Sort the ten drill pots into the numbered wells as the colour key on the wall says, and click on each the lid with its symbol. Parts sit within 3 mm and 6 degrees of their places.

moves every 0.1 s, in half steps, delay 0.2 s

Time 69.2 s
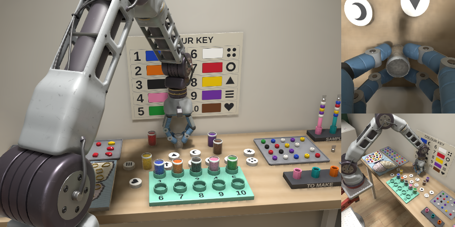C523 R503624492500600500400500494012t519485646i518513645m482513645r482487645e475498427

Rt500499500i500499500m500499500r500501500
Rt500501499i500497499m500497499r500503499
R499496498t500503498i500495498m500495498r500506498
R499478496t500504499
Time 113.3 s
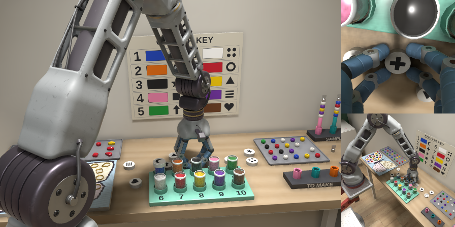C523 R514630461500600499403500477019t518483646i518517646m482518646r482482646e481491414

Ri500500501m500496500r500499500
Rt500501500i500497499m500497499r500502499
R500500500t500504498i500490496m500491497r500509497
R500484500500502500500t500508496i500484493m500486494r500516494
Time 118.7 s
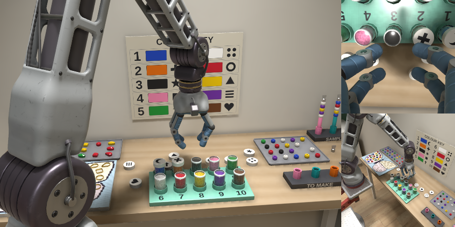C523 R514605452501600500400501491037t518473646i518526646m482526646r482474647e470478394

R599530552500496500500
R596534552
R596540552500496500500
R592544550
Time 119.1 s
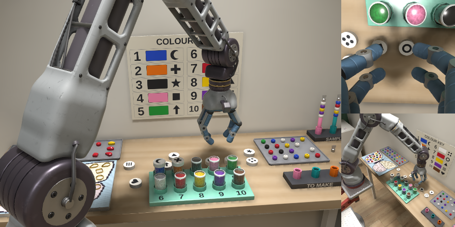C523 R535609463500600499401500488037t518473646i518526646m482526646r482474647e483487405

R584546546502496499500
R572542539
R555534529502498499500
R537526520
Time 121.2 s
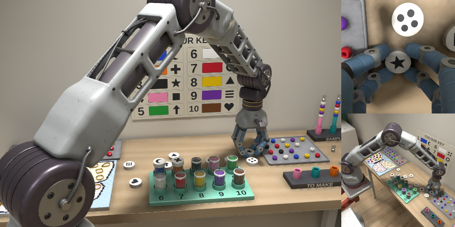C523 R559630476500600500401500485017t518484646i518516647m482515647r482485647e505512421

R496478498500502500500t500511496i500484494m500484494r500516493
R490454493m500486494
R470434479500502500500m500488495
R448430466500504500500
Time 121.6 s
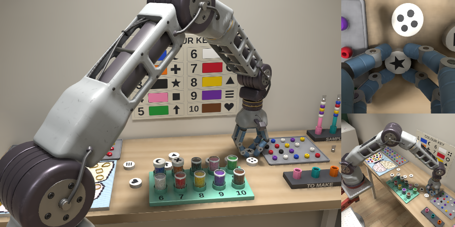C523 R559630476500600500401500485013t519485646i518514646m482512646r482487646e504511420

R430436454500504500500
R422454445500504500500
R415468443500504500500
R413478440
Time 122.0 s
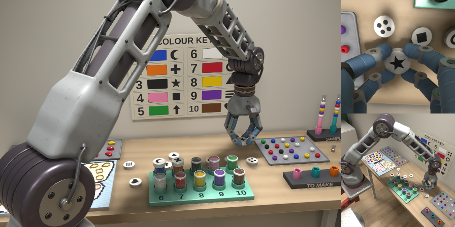C523 R550615470501600500401501488012t519486646i518514646m482511645r482488646e495498413

R413486440498504501500
R413494440498504501500
R417500446500504500500
R428502451500504500500
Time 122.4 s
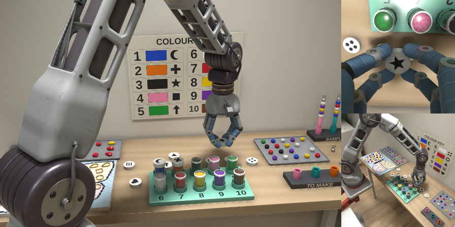C523 R532610457501600500400501490012t519486646i518514646m482511645r482488646e483486403

R446506462
R463508475498502501500
R481506487
hold
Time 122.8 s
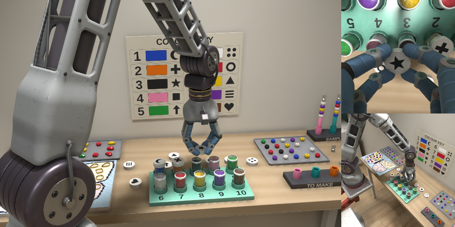C523 R517610447502600501400502493012t519486646i518514646m482511645r482488646e474480395

hold
hold
R498510501497500495500t499513494i501481491m501485493r501519491
R497520502493500490500i501480491m501483492r501520491
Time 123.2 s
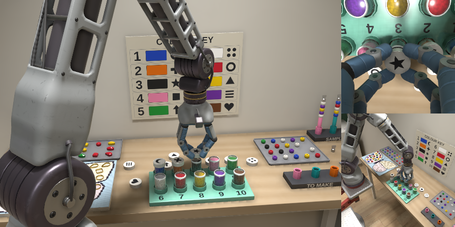C523 R514611446501600500400501493012t519486646i518514646m482511645r482488646e473479394

R498522504t499513494i501479490m501483492r501520491
R498520501498500497500i501480491m501483492r501519491
R500518500
R500516500
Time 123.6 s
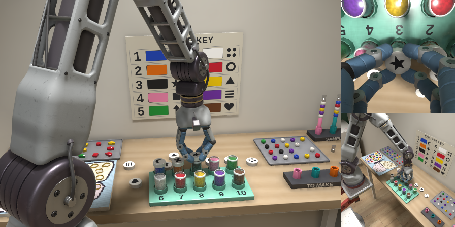C523 R514614446506600497400505493011t519486645i518514645m482511645r482489645e473480397

R500510500
hold
hold
hold
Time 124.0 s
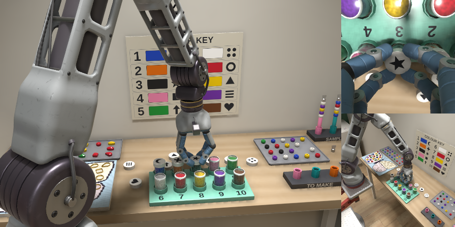C523 R514617446506600496400506493011t519486645i518514645m482511645r482489645e474481399

R500508500
R499518498
R499522498
R499526498i501480491m501485493r501518492
R499526498m500483493r500519492
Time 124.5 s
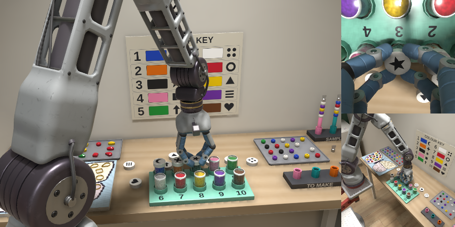C523 R514618446506600497400506493011t519486645i518513645m482510644r482489645e474482400

hold
hold
R500508497t499509497i500486495m500488496r500515494
R502498499t500503499i500495499m500496499r500505498
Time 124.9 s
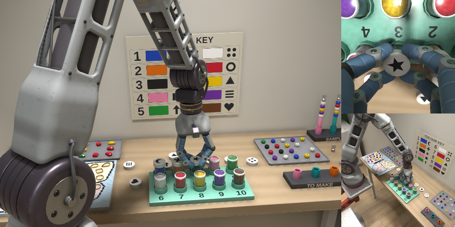C523 R514619446506600497400506493010t520487645i518512644m482508643r482489645e475482400

R502498499t500500499i500499500m500500499r500501500
R500498500t500500499i500500499m500500499r500500499
Rt499500499i500500499m500501499r500500499
Rt499499500i500501499m500501500r500500499
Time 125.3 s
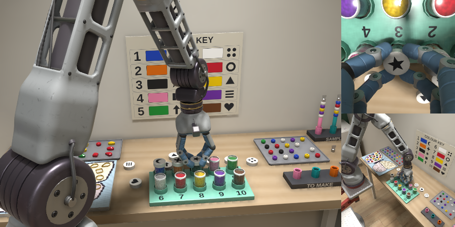C523 R514618446506600497400506493012t521486645i518513645m482509644r482488645e475482400

Rt499497500i500502500m500503500r500498500
Rt499493501i500507501m500509502r500492501
Rt498491501i500509501m500513503r500489501
Rt498492501i500508501m500513503r500488501
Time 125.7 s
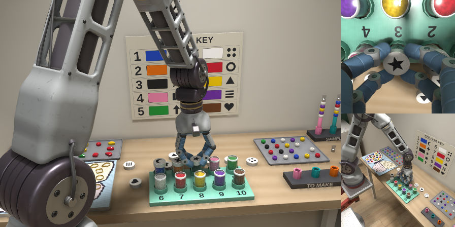C523 R514618446506600497400506493015t520484645i518515645m482510643r482487645e475482400

Rt499498501i500505501m500506502r500496501
R500492500t500497501i500508502m500505501r500496501
R503476500t500499500i500508501
R513452508501500502500i500505501
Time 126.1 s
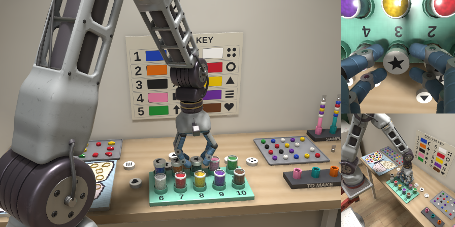C523 R514618446506600496400506493032t518475646i518522646m482523646r482475646e475482400

R528432519502500503500i500500499
R552446534502500503500i500498500
R571484548502500503500
R578526555501500504500
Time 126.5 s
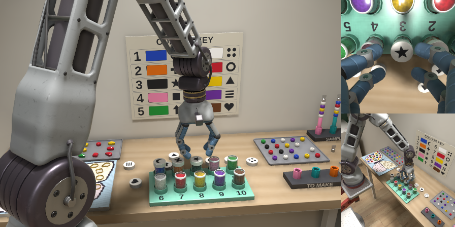C523 R517609448505600497400505493039t518474646i518529647m482526646r482474647e473480396

R577548553i500499500
R568558547501500502500
R560560539504500502500
R545552529
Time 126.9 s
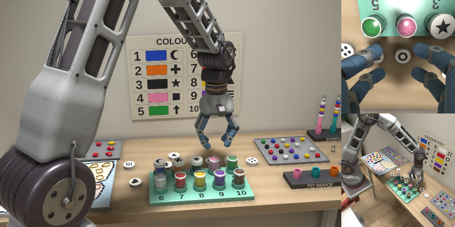C523 R532611458502600498400502493038t518474646i518527647m482526646r482474647e483487404

R532540521501500502500
R517524513
hold
hold
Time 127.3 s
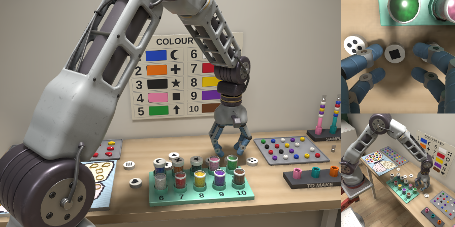C523 R541622465500600499400500493037t518474646i518527647m482526646r482474647e493496412

hold
R500520500t500502500i500498500m500498500r500503500
R500538500t500504500i500495500m500495500r500506500
R500540500t500504500i500495500
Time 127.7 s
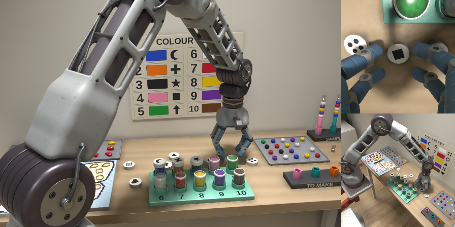C523 R542623465500600499400500493037t518474646i518527647m482526646r482474647e494497413

R500524500t500504500i500495500m500495500r500506500
R500512500t500504500i500495500m500495500r500506500
Rt500504500i500495500m500495500r500506500
Rt500504500i500495500m500495500r500506500
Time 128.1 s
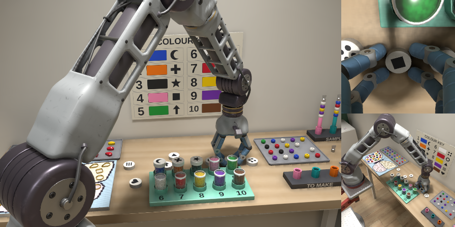C523 R542630465500600499400500493028t518478646i518522647m482521646r482480647e496501415

R499504498t500504500i500495500m500495500r500506500
Rt500504500i500495500m500495500r500506500
Rt500504500i500495500m500495500r500506500
Rt500502499i500496498m500496498r500505498
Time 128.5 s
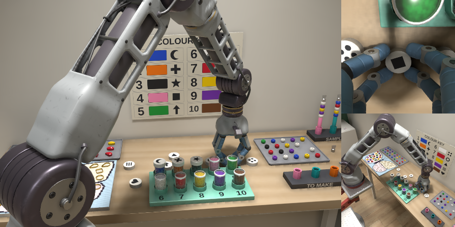C523 R542630465500600500400500494019t518483646i518518647m482516647r482485647e496500415

Rt500506497i500490496m500490496r500511495
R499502498t500510495i500484493m500485493r500516492
R498482497t500511496i500484494
R495458493
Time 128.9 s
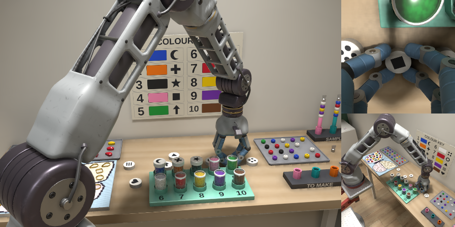C523 R542630465500600500400500494015t519485646i518516646m482513646r482488646e496500415

R487436482i500485494
R476426470
R464428457
R456442445500500500500
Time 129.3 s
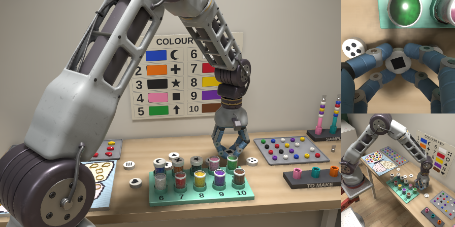C523 R540621463500600500400500493013t519486646i518515646m482512645r482489645e493496412

R453462440
R455480444
R464498457
R477510472500500500500
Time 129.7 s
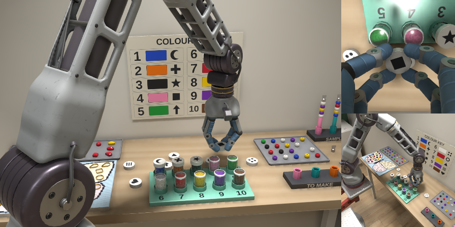C523 R531610452501600500400501494013t519486646i518515646m482512645r482489645e483485401

R491510487
R498504497
hold
hold
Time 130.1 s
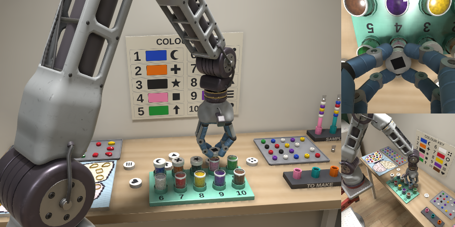C523 R527611447501600500400501494013t519486646i518515646m482512645r482489645e480482397

R500510500498500504500t499512495i501480491m501482492r501518492
R500518500496500505500t499513494i501479490m501481491r501519491
R501522502
R501518502i501480491m501482491r501519491
R500520500
R500516500
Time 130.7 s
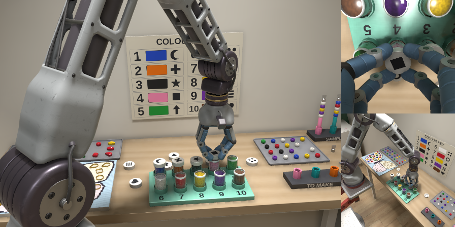C523 R527613446498600498400498494011t519487646i518514645m482511645r482489645e482484399

R500510500
hold
hold
hold
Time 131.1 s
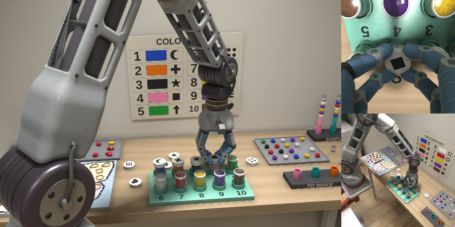C523 R527617447498600498400498494011t519487645i518514645m482511645r482489645e483485400

R500508500
R500516500
R499522498
R499526498i501480491m501483492r501518492
R497524500m500483492r500519491
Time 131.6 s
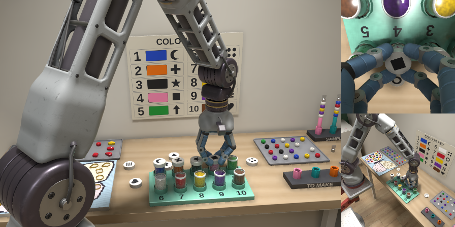C523 R527618447499600499400499494011t519487645i518514645m482510645r482490645e484485401

R498522497
R498520497
hold
Ri500478490m500483492r500519491
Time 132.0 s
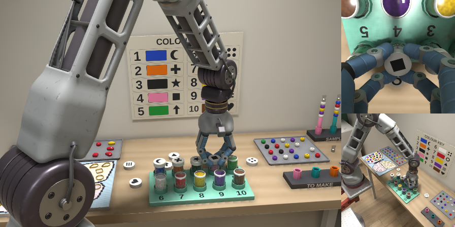C523 R527619447499600499400499493011t520488645i518514645m482508643r482491644e484486401

R498522497t498513494i500477490m500482492r500520491
R498524497r500520490
hold
hold
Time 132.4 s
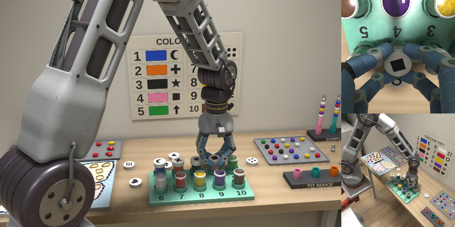C523 R527619447499600499400499494010t520488645i518514645m482508643r482491644e484486401

R499510498t499510496i500482493m500486494r500515493
R499500498t499503498i500494498m500495498r500505498
R499498498t500499500i500499500m500500499r500500501
R500498500i500500499m500501500r500500499
R500496500i500500499r500500499
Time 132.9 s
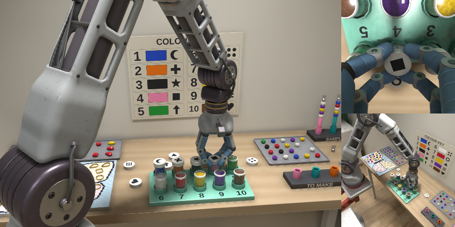C523 R527619447499600498400499494011t521488645i518514645m482508643r482491644e484486401

Rt499500500i500500499m500501500r500500499
Rt499498500i500502500m500503500r500498500
Rt498493500i500506500m500509501r500491501
Rt498491501i500508501m500513503r500487502
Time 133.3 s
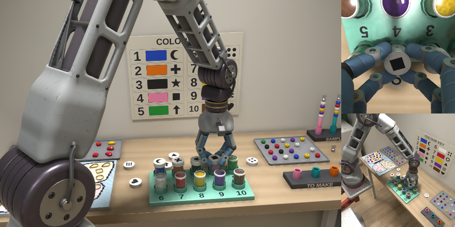C523 R527618447498600498400498494015t521485645i518517645m482510643r482489644e484485401

Rt498491501m500512503r500485502
Rt499497501i500502501m500506502r500493502
R500488500t500497501i500503501m500506501r500495501
R500474500t500499500
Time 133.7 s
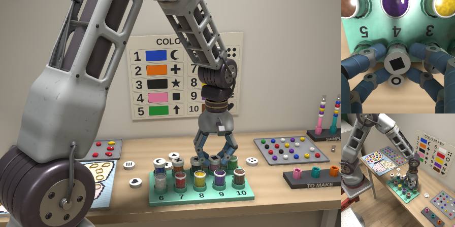C523 R527618447498600498400498494029t519478646i518523646m482519645r482481645e484485401

R488450504
R469430512
R442444522502500499500
R419490531
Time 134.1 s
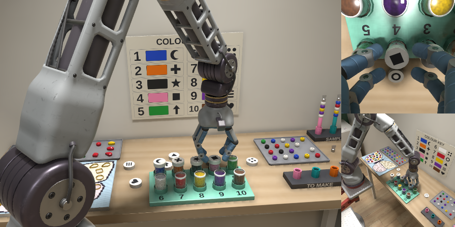C523 R527614447498600498400498494036t519474647i518526647m482526646r482474647e481483398

R404530537
R402548538
R410552532502500499500
R421554527
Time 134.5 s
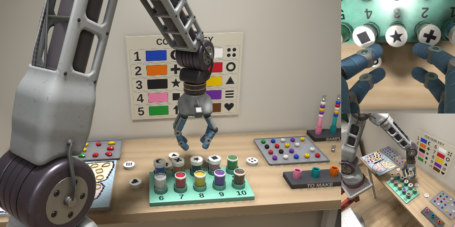C523 R514607452499600499400499494036t519474646i518526647m482526646r482474647e472480397

R442550522
R466544514
R486528505
R496512501
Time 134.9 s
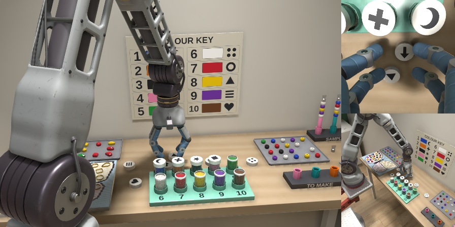C523 R495619459500600499400500494036t519474646i518526647m482526646r482474647e468483406

hold
hold
R500504500i500499500
R500520500t500503500i500496500m500497500r500504500
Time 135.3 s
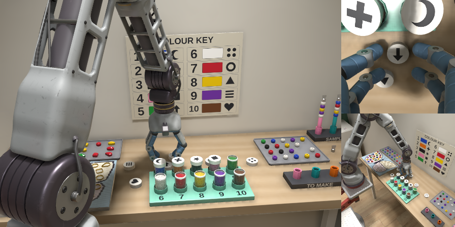C523 R493623460500600499400500494036t519474646i518526647m482526646r482474647e468484408

R502536499t500505500i500495500m500495500r500505500
R502536499i500495500r500505500
R500526500t500505500i500495500m500495500r500505500
R500512500t500504500i500495500m500496500r500505500
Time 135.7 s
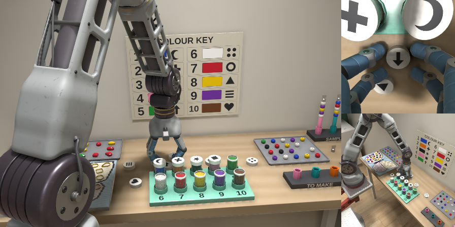C523 R493628459500600499400500494029t519477646i518523647m482523646r482477647e470486411

Rt500504500i500495500m500496500r500505500
Rt500504500i500495500m500496500r500505500
Rt500504500i500495500m500496500r500505500
Rt500504500i500495500m500496500r500505500
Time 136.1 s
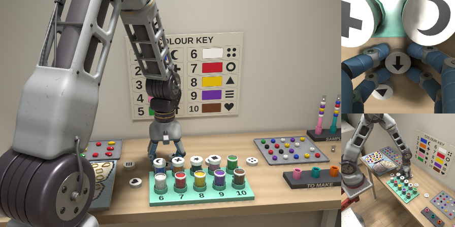C523 R493630459500600499400500494021t519482646i518519647m482519646r482482647e471487413

Rt500505500i500495500m500495500r500505500
Rt500501499i500497499m500497499r500503499
R500506500t500505497i500491496m500491496r500509496
R500502500t500509496i500485494m500485494r500515494
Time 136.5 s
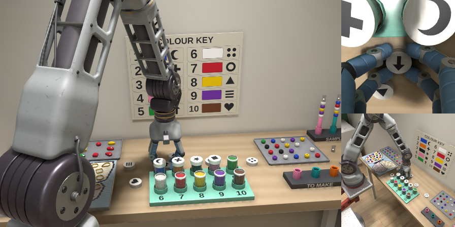C523 R493629459500600500400500494015t519486647i518517647m482516647r482485647e471487413

R502482499t500511495i500484493m500484493r500516493
R508456497i500486495m500486495
R525430494t499509497
R543420489t499508497i500486495
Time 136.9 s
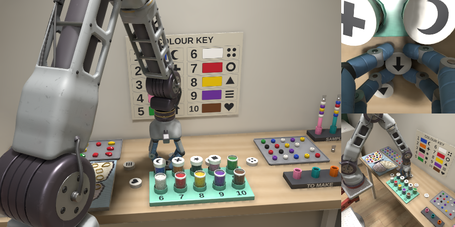C523 R493627459500600500400500494010t519488645i518514645m482513645r482487646e470487412

R564426483
R579442480
R591462477
R597478475
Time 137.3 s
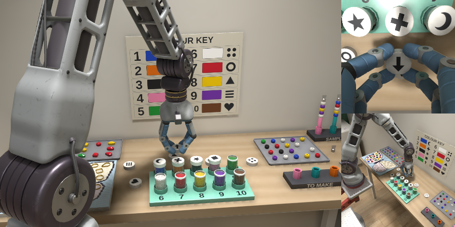C523 R504612457500600500400500494010t519488646i518514646m482513646r482488646e469481402

R600492475
R599498473
R593506475
R581512479
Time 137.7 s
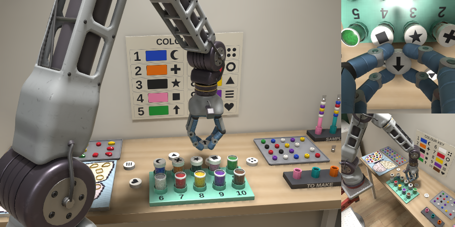C523 R524608452499600500400499494010t519488646i518514646m482513646r482488646e477482398

R560514484
R541512488
R521508495502500499500
hold
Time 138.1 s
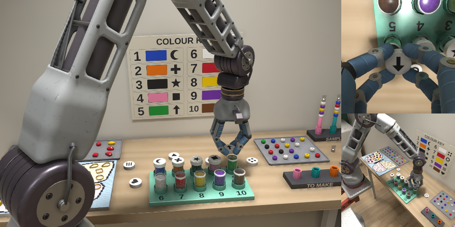C523 R539610447499600500400499494010t519488646i518514646m482513646r482488646e486485398

hold
hold
R498508501494500499500t499512495i501481492m501482492r501518492
R498516501488500501500t499513494i501480491m501481491r501520491
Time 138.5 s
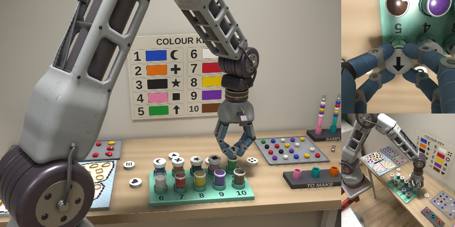C523 R540611447500600501400500494010t519488646i518514646m482513646r482488646e487486398

R500522503
R501520502i501481491m501482491r501520491
R500518500
R500516500
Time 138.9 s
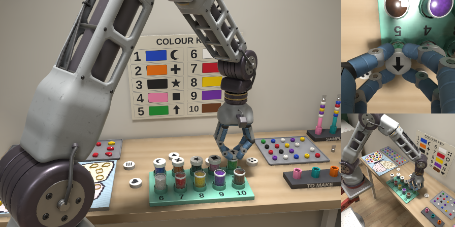C523 R540614447499600495400499494009t519488645i518513645m482513645r482488645e489488401

R500510500
hold
hold
R500510500
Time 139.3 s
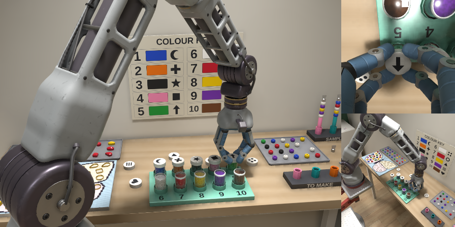C523 R540617447499600495400499494009t519488645i518513645m482512645r482488645e490489402

R499520498
R499524498
R499528498
R499528498
